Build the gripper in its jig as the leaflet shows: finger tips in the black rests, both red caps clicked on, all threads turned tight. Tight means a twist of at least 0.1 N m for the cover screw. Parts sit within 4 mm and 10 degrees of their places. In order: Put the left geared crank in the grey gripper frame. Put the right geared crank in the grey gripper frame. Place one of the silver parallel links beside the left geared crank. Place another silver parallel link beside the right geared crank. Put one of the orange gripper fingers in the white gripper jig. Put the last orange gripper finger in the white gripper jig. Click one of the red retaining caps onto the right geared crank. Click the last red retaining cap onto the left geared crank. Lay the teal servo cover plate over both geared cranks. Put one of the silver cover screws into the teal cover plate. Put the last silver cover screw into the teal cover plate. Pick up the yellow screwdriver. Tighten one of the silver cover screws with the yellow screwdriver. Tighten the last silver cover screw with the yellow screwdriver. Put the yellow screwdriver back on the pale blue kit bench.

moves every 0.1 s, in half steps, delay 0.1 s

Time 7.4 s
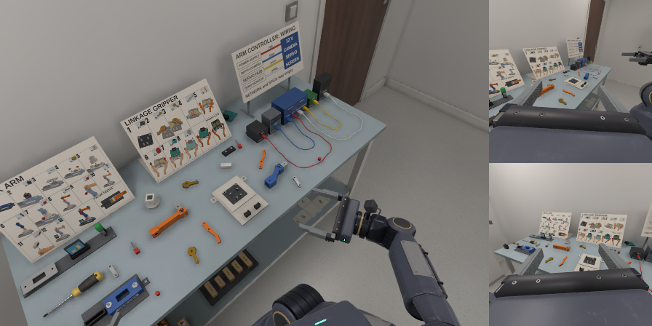C550 R536680357409507542541493591110e574643263 L434682288524507597597502476110e455627184

hold
B500498500
B500492500
B500484500
B499476501
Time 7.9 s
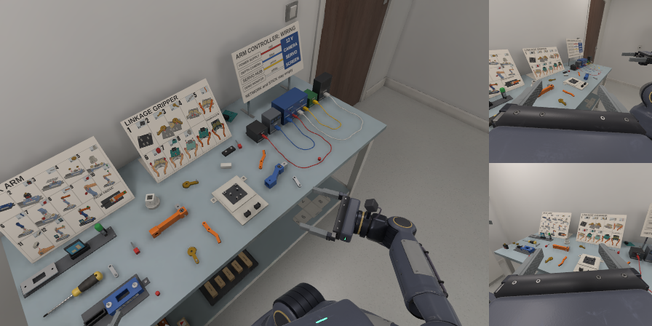C550 R537680358409507542541493591110e575643264 L435682289524507597597502476110e455627185

B499469501
B499461501
B499454501
B499448501
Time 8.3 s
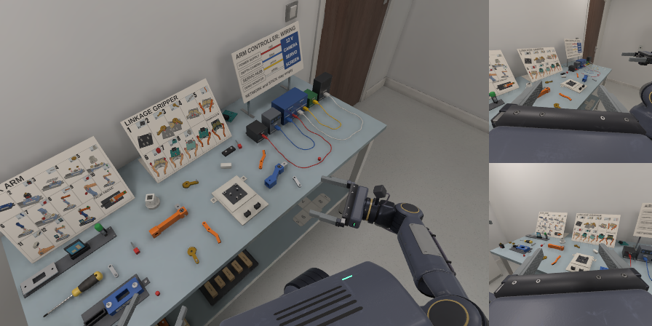C550 R545680369409508542541493591110e583643273 L444682300524507597597502476110e463627194

B499443501
B499437502
B498434502
B498429502
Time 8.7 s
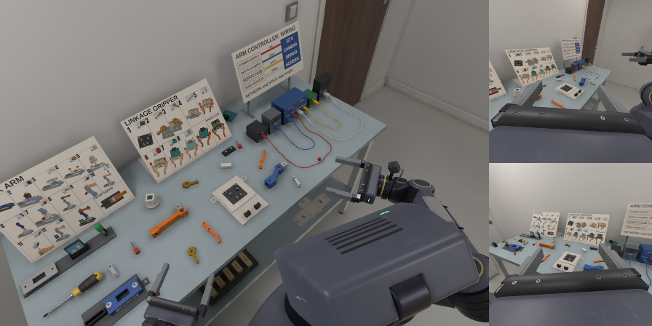C550 R561680388409508541541493591110e598643292 L460682319523507597597502477110e479627212

R501500501 B498427502
B499425502
B499425502
B498426502
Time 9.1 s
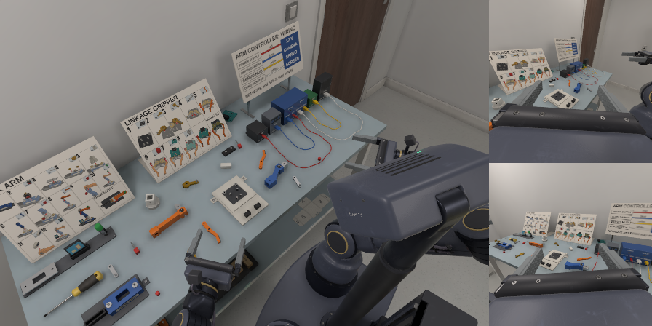C550 R580680412409507541540493591110e617643315 L479682342523507597597503477110e498627235

B498427502
B498429501
B499432501
B499436502
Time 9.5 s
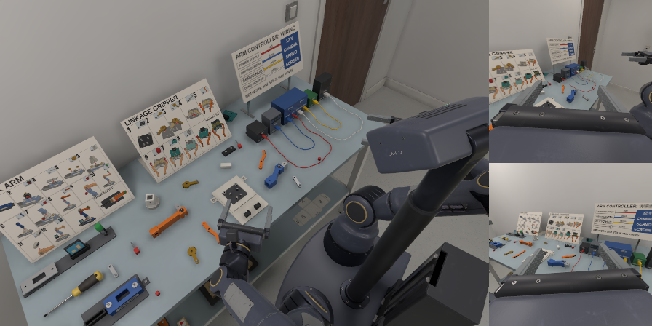C550 R599680436409507540540493592110e636643339 L498682366522507597597503478110e518627258

B499441502
B498448501
B498452501
B499460501
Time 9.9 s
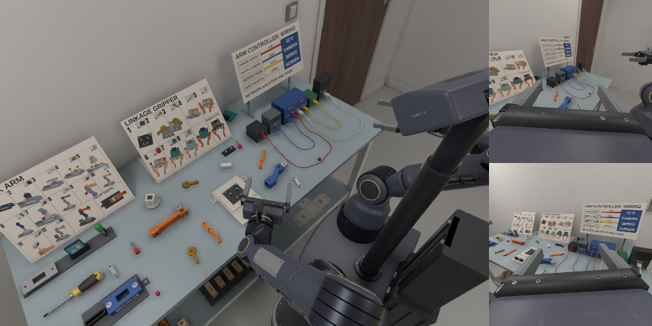C550 R613680455409507540539493592110e652643359 L513682384522507597598503478110e534627278

B500466501
B500474501
B499483501
B499491500
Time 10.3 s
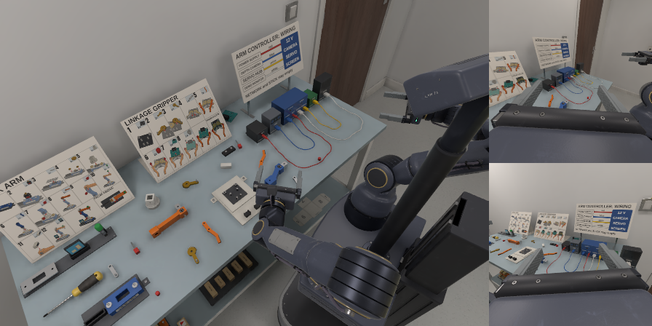C550 R621680465408507539539493592110e661643371 L521682394521507597598503478110e543627289

hold
hold
hold
hold
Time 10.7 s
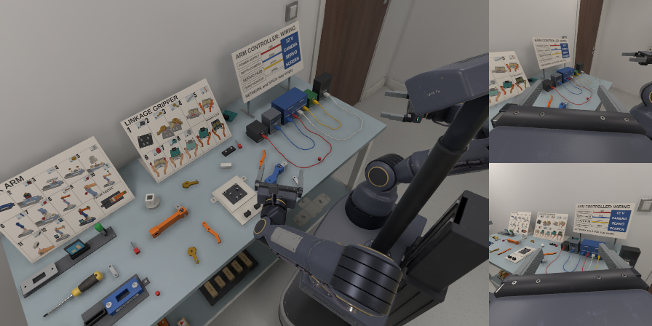C550 R622680466408507540539493592110e663643372 L522682395521507597598502478110e545627290

hold
hold
L499504501497500500500
L496512504494498500500
L493520507492498500500
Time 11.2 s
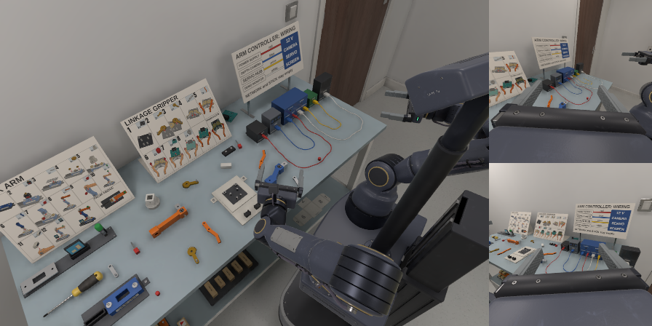C550 R622680466408507540539493592110e663643372 L522682395521507597598502478110e545627290

L491528508487496501500
L490534510482494501500e497496514
L487542510479494501500e494494520
L483550511476492501500e488494522
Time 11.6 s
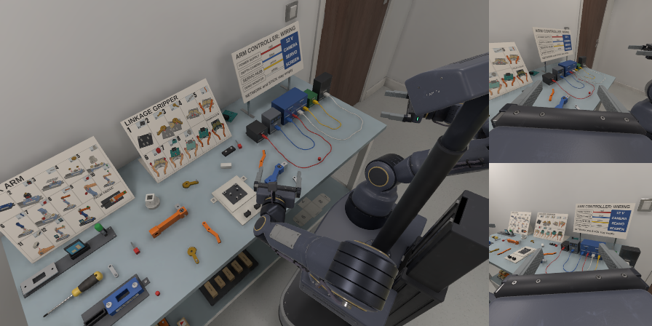C550 R622680466408507540539493592110e663643372 L521688396519516597598501481110e543626292

L483556511475492499500e484496521
L480560508473490501500e480496522
L477564505470488501500e475496521
L474562502469488502500e473496520
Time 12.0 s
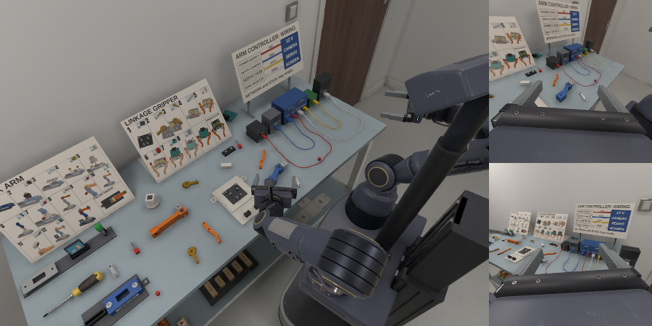C550 R622680466408507540539493592110e663643372 L517699399513534593599498487110e540625297

L473564501469488502500e468500519
L470562498472486502500e464504517
L470560498473484504500e463506513
L465556495473482504500e459510509
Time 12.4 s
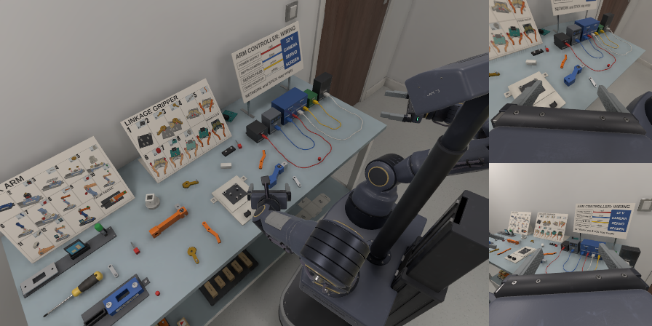C550 R622680466408507540539493592110e663643372 L512712399505553585600498496110e533625301

L465548495476482504500e456512503
L462536492480482505500e456514497
L462528492484480507500e456518492
L456520492486478508500e458522488
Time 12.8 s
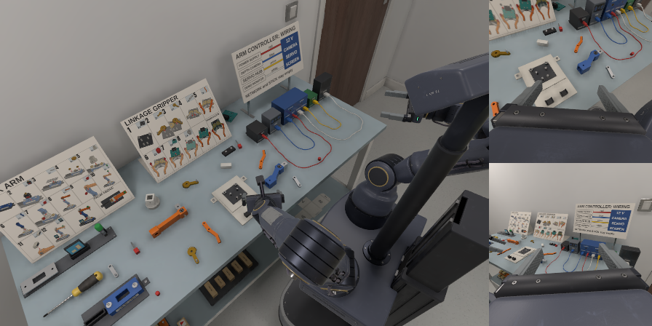C550 R622680466408507540539493592110e663643372 L504723398493567574600501509110e524627302

L452512490488476508500e458526482
L448500489494472508500e458528473
L440492486497466508500e457534466
L430486478498462507500e457540461
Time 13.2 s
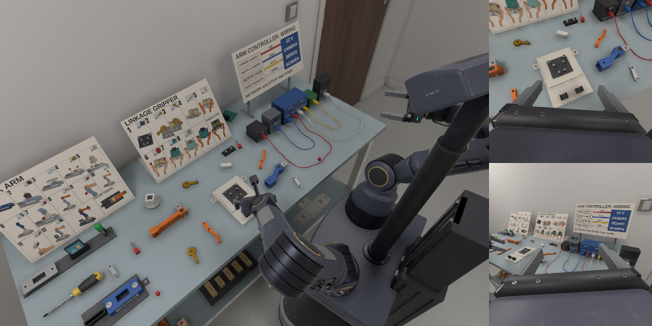C550 R622680466408507540539493592110e663643372 L494725396477571566596508526110e515632299

L422482467501458504500e457550452
L416478455503452503500e458556447
L417478444504448502500e462562445
L421480434506446500500e469562447
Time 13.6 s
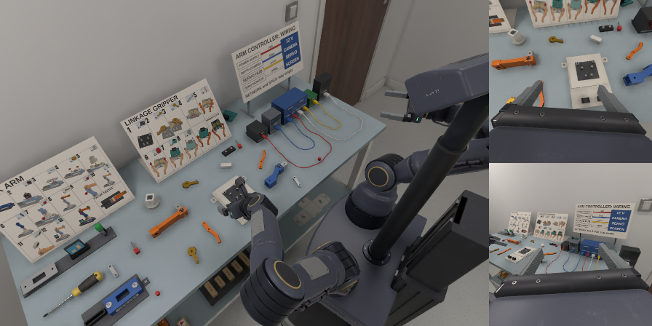C550 R622680466408507539539493592110e663643372 L478722389455570556584510554110e506642289

L427482426506448497500e476562446
L436482420506450497500e483562447
L446486417504452496500e490558452
L455488418504454496500e495554457
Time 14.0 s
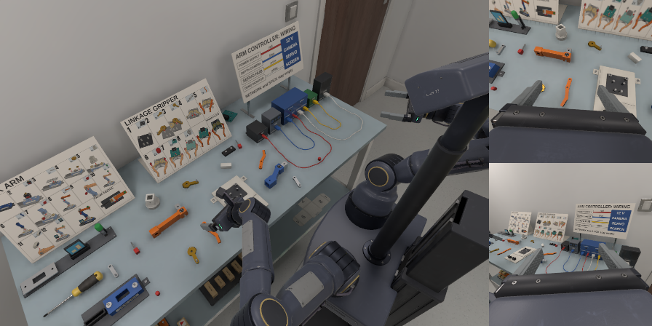C550 R622680466408507539539493592110e663643373 L463718375439569539558506581110e501655277

L464492424503460494500e498548463
L474494431503466494500e502540470
L480496439502470496500e502534473
L486496450503474497500e503526480
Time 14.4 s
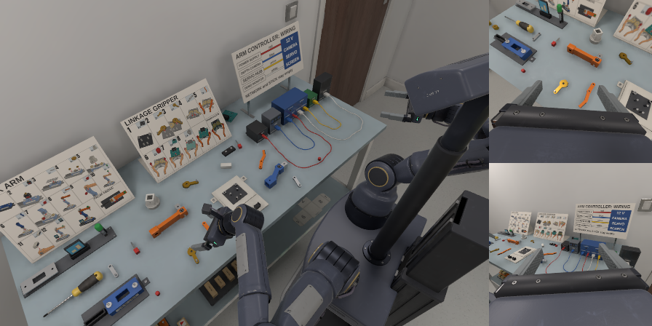C550 R622680466408507539539493592110e663643372 L455716358433571521532502595110e501666268

L491498462501482499500e503520486
L494498473501488499500e505514490
L498500486e503508497
L499498496500496500500e499502501
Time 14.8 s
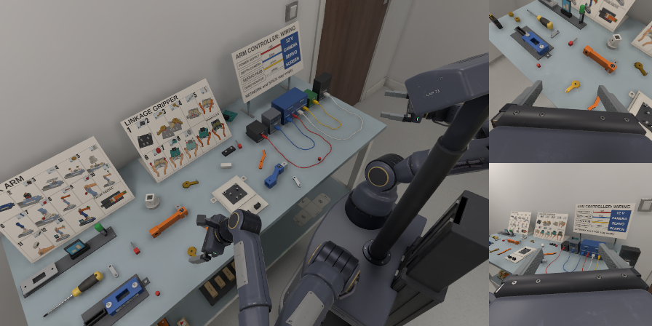C550 R622680466408507540539493592110e663643372 L453715349432572513518500598110e502671264

L501498501
hold
hold
hold
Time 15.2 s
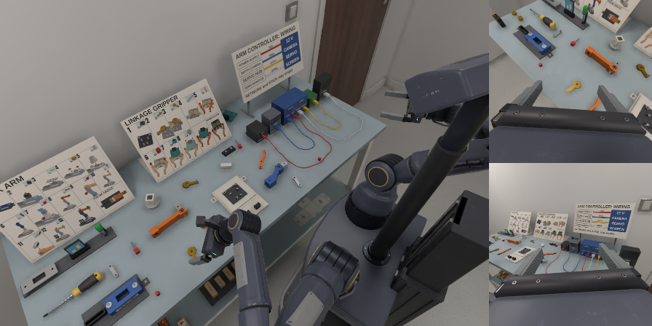C550 R622680466408507540539493592110e663643372 L453715349431572512516500599110e502671264

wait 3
L499522501499500499460
L497548500499500499460
L493572498500502500460
L492584500500500500460e473548501
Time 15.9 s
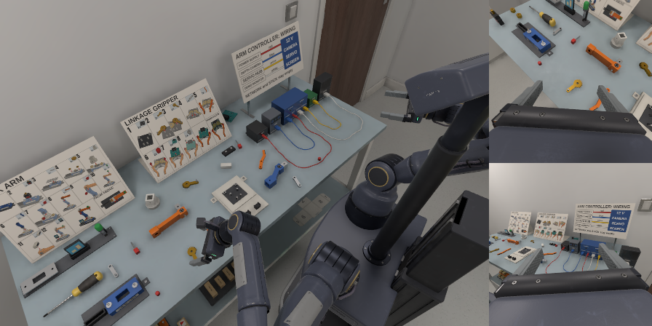C550 R622680466408507540539493592110e663643372 L452720349432572511516500599102e501672265

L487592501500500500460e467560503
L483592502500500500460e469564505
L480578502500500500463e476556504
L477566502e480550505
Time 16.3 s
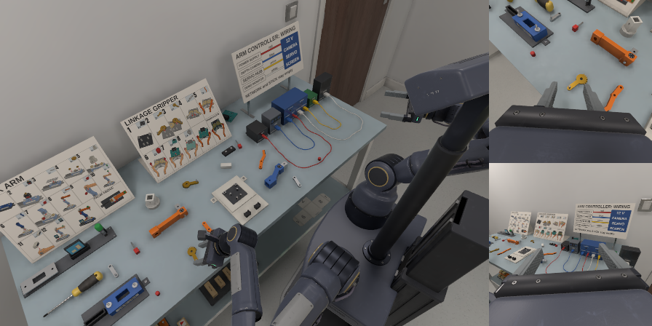C550 R622680466408508540539493592110e663643372 L449738349432572511517500599044e495684265

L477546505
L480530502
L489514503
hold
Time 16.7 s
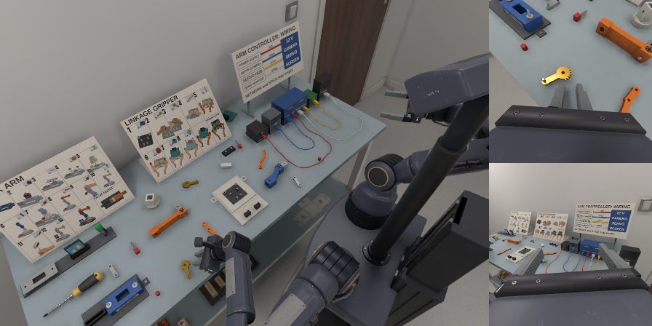C550 R622680466408508540539493592110e663643372 L445749349432572511517500599021e491692267

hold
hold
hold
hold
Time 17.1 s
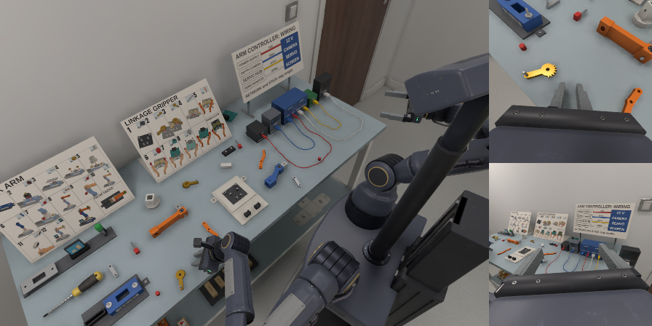C550 R622680466408507540539493592110e663643372 L444750349432572511517500599021e491692267

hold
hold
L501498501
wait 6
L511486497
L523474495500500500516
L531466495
